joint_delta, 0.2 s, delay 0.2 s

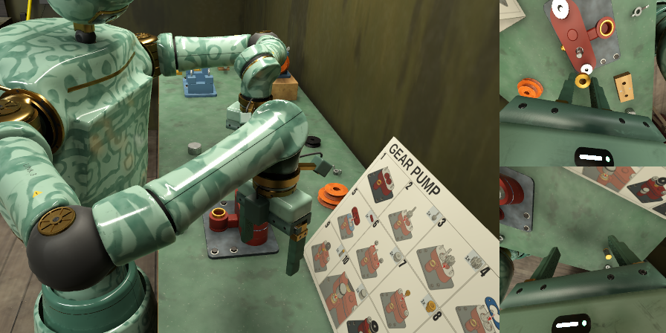R joints 98 44 -73 99 -138 132 129, 515 -227 152, 0 0 -100, 84 -55 0, 90. L joints 104 24 -83 111 138 -121 26, 420 63 144, -1 1 -100, -98 22 1, 27. Torso joints 272. Base. Camera 587 -750 607, -18 85 -50, 97 23 4

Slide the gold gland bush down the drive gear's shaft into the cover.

L499437486443472525533473
